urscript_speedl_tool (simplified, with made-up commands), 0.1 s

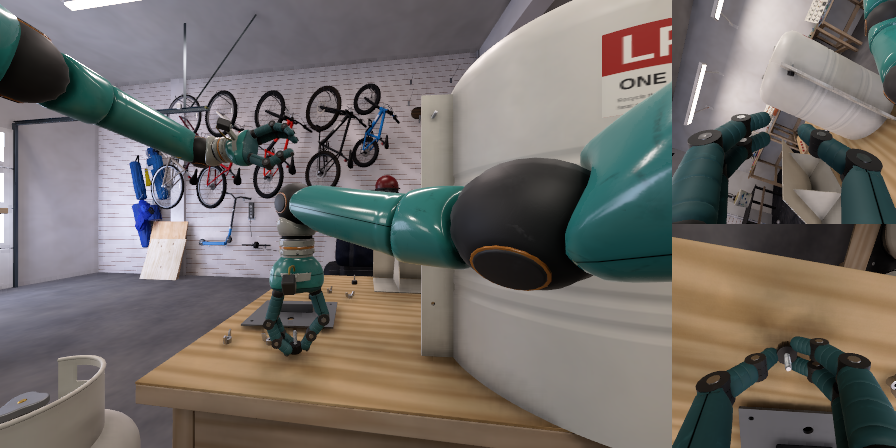R -66 200 382, 0 100 0, -100 0 -7, 10, tips 0 -14 145, 12 15 146, -12 13 146. L -108 -181 508, 98 -1 -21, -7 93 -36, 28, tips 0 23 146, 12 -22 147, -12 -22 146. Base. Head 16 0. Camera 846, 0 0 100, 100 0 0

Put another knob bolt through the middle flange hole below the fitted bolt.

right: speedl(in_tool([0.001, -0.002, -0.105, 0.00, 0.00, 0.00]), a=5)
right: rq_move(255)
right: set_thumb([0.000, 0.000, 0.000])
right: set_index([0.000, 0.000, 0.000])
right: set_middle([0.000, 0.000, 0.000])
left: speedl(in_tool([0.000, 0.000, 0.000, 0.00, 0.00, 0.00]), a=5)
left: rq_move(200)
left: set_thumb([0.000, 0.000, 0.000])
left: set_index([0.000, 0.000, 0.000])
left: set_middle([0.000, 0.000, 0.000])
set_base([0.000, 0.000, 0.00])
set_head([0.00, 0.00])
